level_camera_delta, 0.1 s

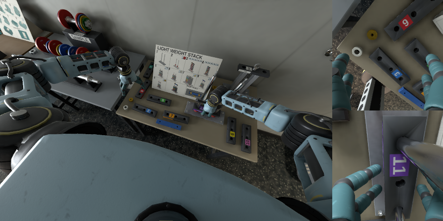R 262 663 319, 4 100 7, 33 -8 94, 58, tips 19 -17 131, 19 57 131, -19 57 131, -19 -17 131. L -204 553 426, 0 100 0, 91 0 42, 112, tips 19 66 131, 19 -66 131, -19 -66 131, -19 66 131. Base. Camera 713, 0 90 44, 100 0 0

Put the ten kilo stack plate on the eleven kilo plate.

R499474495500496500501t500500500i500500500m500501500r500500500 L500500500 B500500500
